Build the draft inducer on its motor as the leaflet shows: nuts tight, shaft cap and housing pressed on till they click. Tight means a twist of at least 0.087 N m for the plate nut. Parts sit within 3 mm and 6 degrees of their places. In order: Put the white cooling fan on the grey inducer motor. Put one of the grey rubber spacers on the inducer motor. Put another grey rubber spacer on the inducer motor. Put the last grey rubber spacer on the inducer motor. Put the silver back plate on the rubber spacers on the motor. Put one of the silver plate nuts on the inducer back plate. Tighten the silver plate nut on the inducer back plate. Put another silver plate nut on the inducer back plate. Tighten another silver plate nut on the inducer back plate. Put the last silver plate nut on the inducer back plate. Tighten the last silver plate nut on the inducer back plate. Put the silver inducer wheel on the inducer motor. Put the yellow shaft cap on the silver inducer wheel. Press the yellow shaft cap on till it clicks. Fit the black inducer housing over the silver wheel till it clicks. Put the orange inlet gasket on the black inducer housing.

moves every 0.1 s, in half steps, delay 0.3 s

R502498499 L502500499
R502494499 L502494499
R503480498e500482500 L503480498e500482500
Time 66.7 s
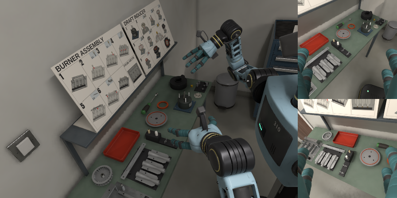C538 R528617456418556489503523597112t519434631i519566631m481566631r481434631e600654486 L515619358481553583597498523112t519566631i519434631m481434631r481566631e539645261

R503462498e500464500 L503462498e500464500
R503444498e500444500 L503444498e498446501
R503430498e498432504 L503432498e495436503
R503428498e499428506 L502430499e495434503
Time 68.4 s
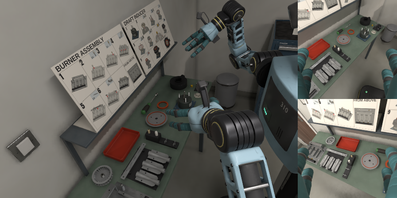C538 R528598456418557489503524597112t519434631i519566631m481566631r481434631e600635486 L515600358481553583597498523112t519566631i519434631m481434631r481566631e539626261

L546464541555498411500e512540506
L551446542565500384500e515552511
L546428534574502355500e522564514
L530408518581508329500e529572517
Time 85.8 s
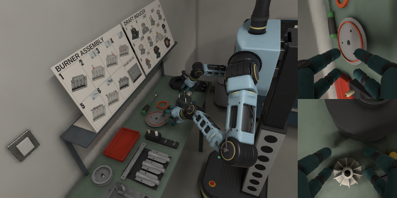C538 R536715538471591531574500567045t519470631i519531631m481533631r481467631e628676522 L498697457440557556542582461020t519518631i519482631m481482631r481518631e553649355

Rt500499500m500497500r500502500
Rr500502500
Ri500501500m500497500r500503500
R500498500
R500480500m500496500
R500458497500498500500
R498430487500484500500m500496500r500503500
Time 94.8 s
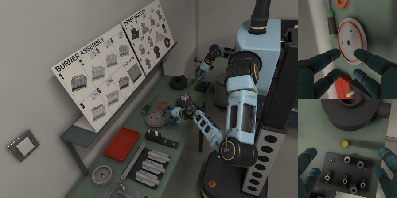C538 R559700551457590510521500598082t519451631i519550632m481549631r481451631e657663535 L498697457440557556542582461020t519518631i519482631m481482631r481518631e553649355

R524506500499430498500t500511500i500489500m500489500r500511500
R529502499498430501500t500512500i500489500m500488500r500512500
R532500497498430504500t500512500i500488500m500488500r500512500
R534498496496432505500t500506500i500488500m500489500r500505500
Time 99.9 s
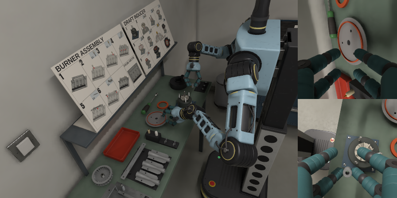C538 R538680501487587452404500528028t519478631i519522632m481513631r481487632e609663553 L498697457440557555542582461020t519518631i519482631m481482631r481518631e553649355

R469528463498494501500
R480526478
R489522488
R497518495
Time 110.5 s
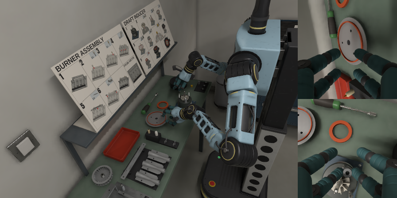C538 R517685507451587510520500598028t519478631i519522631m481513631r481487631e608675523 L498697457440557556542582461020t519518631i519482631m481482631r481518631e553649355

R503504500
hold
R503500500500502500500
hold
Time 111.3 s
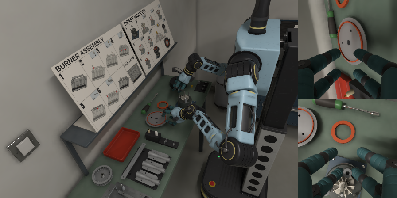C538 R517687507451586511521500598028t519478631i519522631m481513631r481487631e608675523 L498697457440557556542582461020t519518631i519482631m481482631r481518631e553649355

R503516500
R503526500
R503536500
R503540500
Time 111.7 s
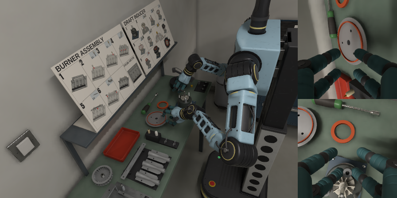C538 R517688507451586511521500598028t519478631i519522631m481513631r481487631e609675523 L498697457440557556542582461020t519518631i519482631m481482631r481518631e553649355

R503538500
R503528500
R503518500
hold
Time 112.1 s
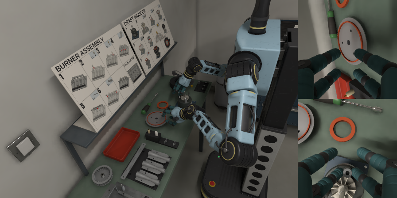C538 R517694507451586511521500598028t519478631i519522631m481513631r481487631e611675523 L498697457440557556542582461020t519518631i519482631m481482631r481518631e553649355

R503504500
hold
hold
hold
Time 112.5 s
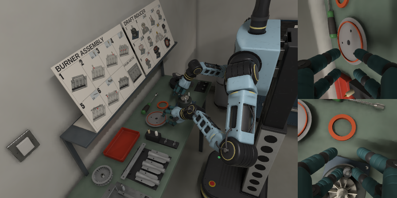C538 R517697507451586511521500598028t519478631i519522631m481513631r481487631e612675523 L498697457440557556542582461020t519518631i519482631m481482631r481518631e553649355

Rm500498499r500502499
Rm500501500r500499500
Rt500498500i500502500m500502500r500498500
Rt500495500i500505500m500504500r500496500
Rt500498500i500502500
Rm500509500r500491500
Ri500499500
Rt500501500
hold
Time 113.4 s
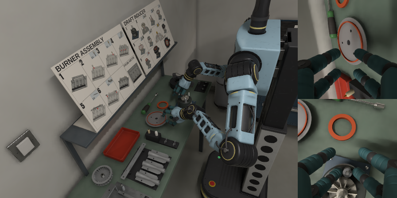C538 R517697507451586511521500598034t519475631i519525631m481517631r481483631e612675523 L498697457440557556542582461020t519518631i519482631m481482631r481518631e553649355

hold
R502478503
R501456509499498498500e480496509
R502442538499494496500
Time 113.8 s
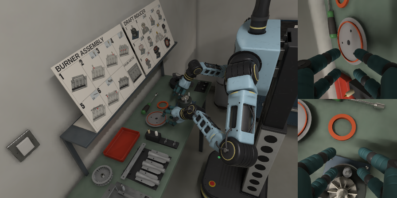C538 R517697507451586511521500598032t519476631i519524631m481524631r481476631e612675523 L498697457440557556542582461020t519518631i519482631m481482631r481518631e553649355

R507442569499488491500
R526458597499478491500
R551476611499470491500
R576498613499462496500
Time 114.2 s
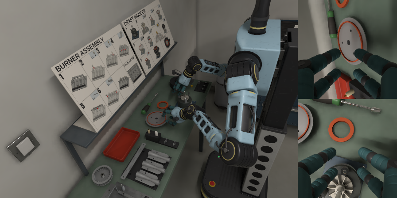C538 R517690511452587509519500598032t519476631i519524631m481524631r481476631e610675525 L498697457440557556542582461020t519518631i519482631m481482631r481518631e553649355

R591514609502460499500e612478580
R601524603501458502500
R605530598501458502500
R604532589500458503500
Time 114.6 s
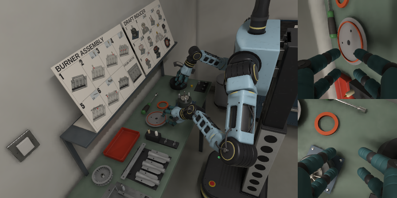C538 R526688528454589500501500600032t519476631i519524631m481524631r481476631e620673536 L498697457440557556542582461020t519518631i519482631m481482631r481518631e553649355

R599532582500462503500
R593532574501464504500
R586530567501468504500
R577526558500472503500
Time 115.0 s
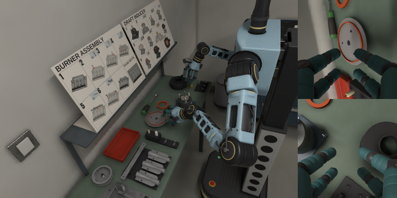C538 R542693542454588489478500598032t519476631i519524631m481524631r481476631e641666545 L498697457440557556542582461020t519518631i519482631m481482631r481518631e553649355

R567522551500476503500
R557520543498480501500
R547518536500482500500
R536514526500486500500
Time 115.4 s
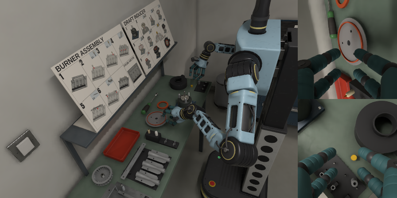C538 R555697552454587482463500593032t519476631i519524631m481524631r481476631e654658547 L498697457440557556542582461020t519518631i519482631m481482631r481518631e553649355

R525510519
R517506510500494500500
R510504508
hold
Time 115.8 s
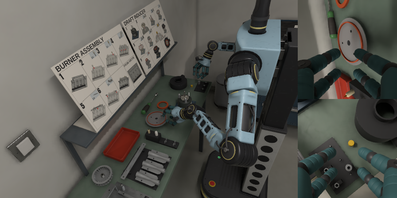C538 R561700557455587477455500589032t519476631i519524631m481524631r481476631e659655547 L498697457440557556542582461020t519518631i519482631m481482631r481518631e553649355

R504500502
hold
hold
hold
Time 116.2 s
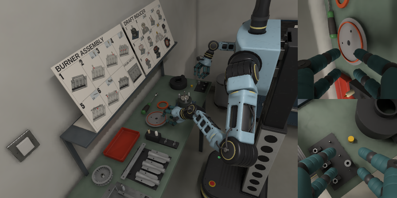C538 R562700558456587477454500589032t519476631i519524631m481524631r481476631e659654547 L498697457440557556542582461020t519518631i519482631m481482631r481518631e553649355

R493516493t500502500i500497500m500496499r500505499
R483532490t500507498i500491498m500489497r500511497
R480546489t500503500i500496500m500495499r500505499
R484548491t500500501i500501500m500501500r500499500
R493542493t500498501
R498534497i500503501m500504501r500496501
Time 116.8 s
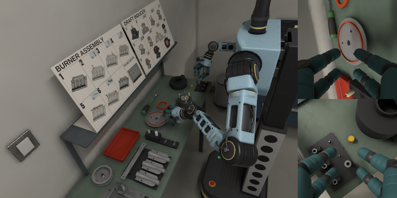C538 R561703557456587477454500589024t519480630i519520630m481519630r481481630e658656547 L498697457440557556542582461020t519518631i519482631m481482631r481518631e553649355

R500522497
hold
hold
hold
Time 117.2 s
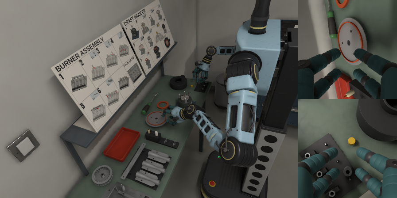C538 R559710556456587477454500589027t519478631i519522631m481521631r481479631e656657546 L498697457440557556542582461020t519518631i519482631m481482631r481518631e553649355

R502500499
hold
Rm500497501r500503501
Rr500504501
Rm500496501
Rm500495500r500505500
Rm500494499r500506499
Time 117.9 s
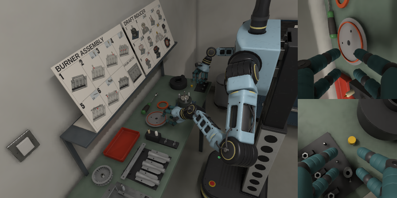C538 R559711556456587477454500589028t519478631i519522631m481521631r481479631e656658546 L498697457440557556542582461020t519518631i519482631m481482631r481518631e553649355

Rm500494499r500506499
Rm500494499r500506499
Rm500494499r500506499
Rm500494499r500506498
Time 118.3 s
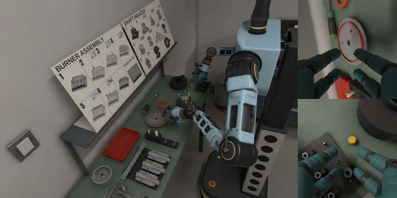C538 R559711556456587477454500589028t519478631i519522631m481516631r481485631e656658546 L498697457440557556542582461020t519518631i519482631m481482631r481518631e553649355

Rr500506498
hold
hold
R502478499
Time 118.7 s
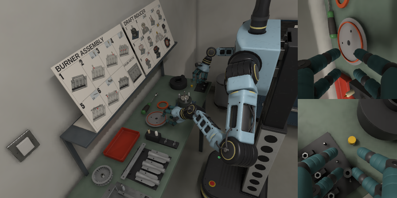C538 R559711556456587477454500589028t519478631i519522631m481514632r481487631e656658546 L498697457440557556542582461020t519518631i519482631m481482631r481518631e553649355

R499456496
R486436476500498500500
R470430450500496500500
R451432420500494500500
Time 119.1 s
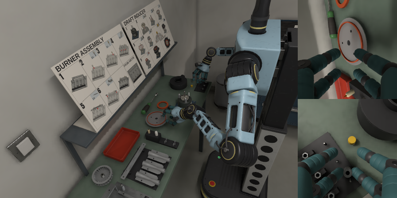C538 R559710556456587477454500589028t519478631i519522631m481514632r481487631e657657546 L498697457440557556542582461020t519518631i519482631m481482631r481518631e553649355

R439436399500492500500
R433444386500492500500
R432448382498492501500
R435452382498492501500
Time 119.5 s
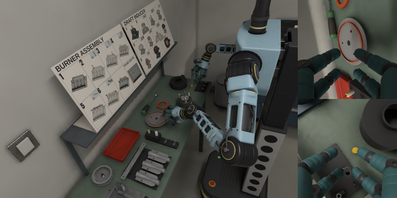C538 R554699548457587476452500588028t519478631i519522631m481514632r481487631e652658549 L498697457440557556542582461020t519518631i519482631m481482631r481518631e553649355

R440456386
R447462393500496503500
R454468400
R463472409
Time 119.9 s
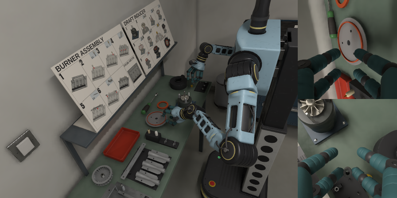C538 R544691530458587475449500586028t519478631i519522631m481514632r481487631e639664549 L498697457440557555542582461020t519518631i519482631m481482631r481518631e553649355

R470478419
R478484430498502501500
R483490441
R489498459
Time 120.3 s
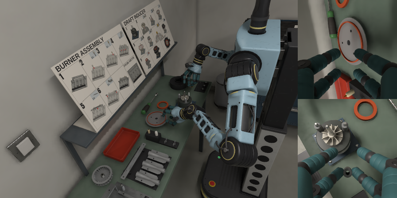C538 R536687515458587474448500585028t519478631i519522631m481514632r481487631e627669545 L498697457440557555542582461020t519518631i519482631m481482631r481518631e553649355

R496506476500502500500
R499510488
R502510496
hold
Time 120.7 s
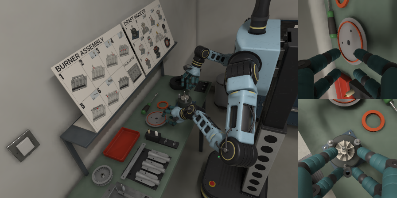C538 R533685506457587474448500586028t519478631i519522631m481514632r481487631e622671541 L498697457440557556542582461020t519518631i519482631m481482631r481518631e553649355

hold
hold
hold
R503502500
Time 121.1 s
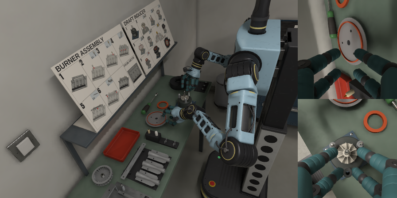C538 R533687505457587475449500586028t519478631i519522631m481514632r481487631e622671540 L498697457440557556542582461020t519518631i519482631m481482631r481518631e553649355

R503506500
R503512500
R503516500
R503526500
R503536500
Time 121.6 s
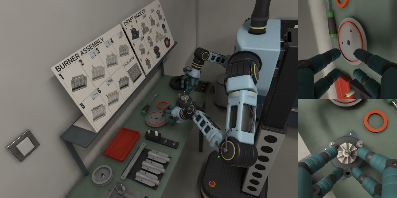C538 R533688505457587475449500586028t519478631i519522631m481514632r481487631e623671540 L498697457440557556542582461020t519518631i519482631m481482631r481518631e553649355

R503540500
R503536500
R503528500
R502518499
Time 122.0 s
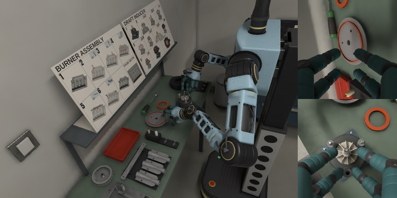C538 R533693505457587475449500586028t519478631i519522631m481514632r481487631e625671540 L498697457440557556542582461020t519518631i519482631m481482631r481518631e553649355

R502510499
hold
hold
hold
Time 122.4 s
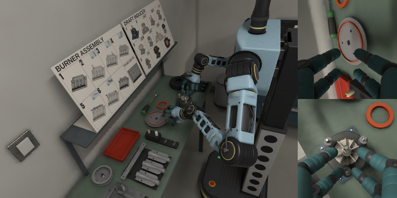C538 R533696505457587475449500586028t519478631i519522631m481514632r481487631e626671540 L498697457440557556542582461020t519518631i519482631m481482631r481518631e553649355

Rm500497499r500503499
Rm500499500r500499500
Rt500498500i500502500m500502500r500498500
Rt500495500i500505500m500505500r500496500
Rt500497500i500503500r500496500
Rt500499500i500501500m500507500r500493500
Ri500499500m500508500r500492500
Rm500506499
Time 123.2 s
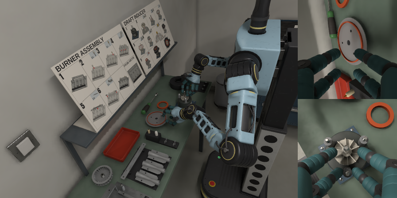C538 R533697505457587475449500586033t519476631i519525631m481516632r481484632e626671539 L498697457440557556542582461020t519518631i519482631m481482631r481518631e553649355

hold
hold
hold
R503478500t500495500i500505500m500506500r500494500 L503518500
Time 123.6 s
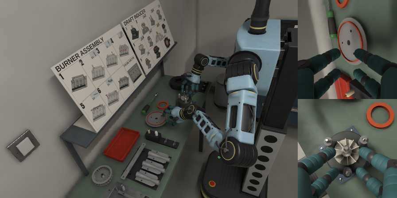C538 R533697505457587475449500586033t519475631i519525631m481524632r481477632e626671539 L498697457440557556542582461020t519518631i519482631m481482631r481518631e553649355

R500454500502502499500t500483500i500517500m500518500r500482500 L502536503498498501500
R489424495504506492500t500471500i500529500m500529500r500471500 L502554506
R476408490510512483500t500466500i500537500m500537500r500463500 L499560508
R469398487511518478500t500473500m500527500r500472499 L494562512
R470398485510520479500t500485499m500517499e364484483 L486560515
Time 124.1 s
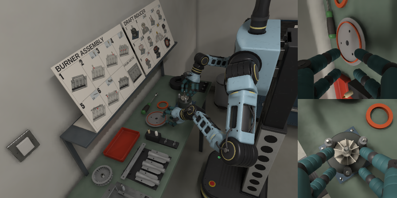C538 R533693505457587475449500586050t519466631i519533632m481533631r481467632e624672540 L498700457439557555542582461020t519518631i519482631m481482631r481518631e555651357

R481404487506520488500e390474499 L477548523
R491412491502520499500e424470517 L470530531
R505426494497518510500e462474529 L469514532
R513440498494516516500e489480537 L472504529
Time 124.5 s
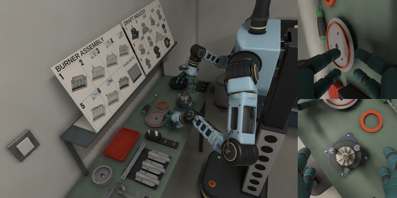C538 R528678503465592483457500590112t519435631i519565632m481564632r481436632e604670537 L496710459439557555542582461020t519518631i519482631m481482631r481518631e557657362

R516456499493512517500e506486537 L480500521
R514470500493508515500e514490534
R512482499495504511500e512490528
R509488499496502508500e510490525
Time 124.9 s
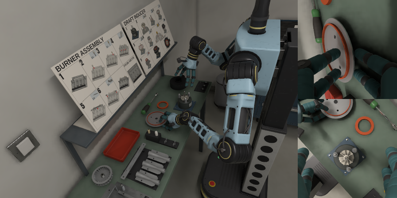C538 R528666502459590486466499594112t519434631i519566631m481566631r481435631e600667542 L491713464439557555542582461020t519518631i519482631m481482631r481518631e553660366

hold
hold
hold
hold
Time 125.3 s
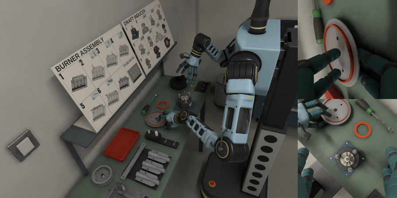C538 R530663502453587485469500595112t519434631i519566631m481566631r481435631e601665546 L490713465439558555542582461020t519518631i519482631m481482631r481518631e553661367

Lt500495500i500504500m500504500r500496500
hold
Lt500495500r500496500
Lt500501500i500504500m500504500r500496500
Li500504500m500504500r500496500
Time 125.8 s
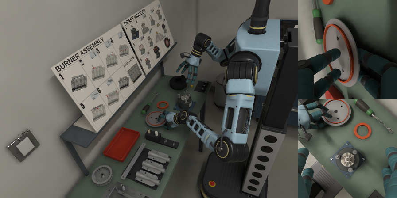C538 R530663502453587484469500595112t519434631i519566631m481566631r481435631e601665546 L490713465439558555542582461017t519516631i519483631m481483631r481517631e553661367

Lr500496500
Li500504500m500504500r500501500
Li500504501m500504501
hold
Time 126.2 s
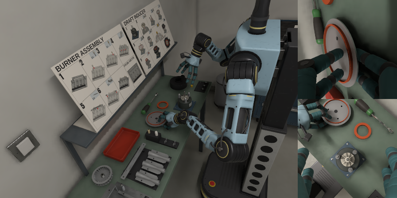C538 R530663502453587484469500595112t519434631i519566631m481566631r481435631e601665546 L490713465439558555542582461011t519515631i519488631m481488631r481513631e553661367

Li500504500m500504500
Lt500496499i500505498m500505498r500493498
Lt500487495i500517490m500517490r500480491e485492496
Lt500480490i500527482m500527482r500469483e468484493
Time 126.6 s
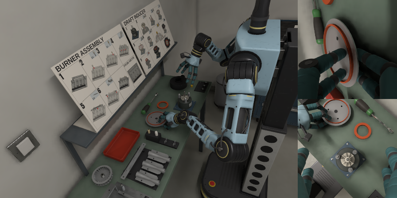C538 R530663502453587484469500595112t519434631i519566631m481566631r481435631e601665546 L490713465439558555542582461008t519516631i519492631m481492631r481515631e553661367

Lt500480489i500529479m500529479r500469480e450474491
L502500499500500500500i500527481m500527481r500470481e447470491
L503498498505500504500t500483491i500526482e465478492
L503494498509500509500m500526482
